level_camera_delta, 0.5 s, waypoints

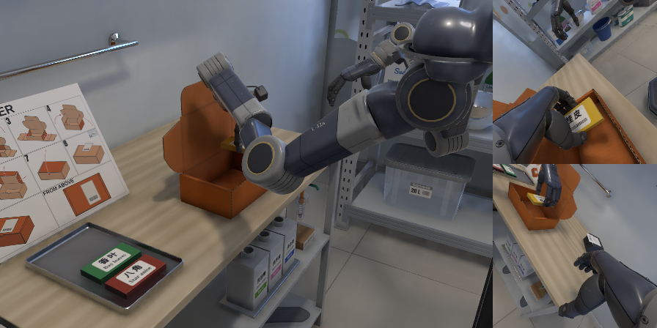R 311 453 1374, -10 100 0, -99 -10 7, 85, tips 15 -3 124, 21 96 125, 4 97 125, -13 97 122, -27 96 107. L 12 489 1146, 0 100 0, -53 0 -85, 49, tips 15 -14 124, 21 -78 125, 4 -78 125, -13 -77 121, -28 -75 109. Base. Camera 1372, 1 43 90, 100 -2 0

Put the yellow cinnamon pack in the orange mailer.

R500500500500500500499t500501500i500500500m500500500r500500500l500502500 L499549499500501500485t500477496i500512499m500507499r500503500l500500500 B500500500
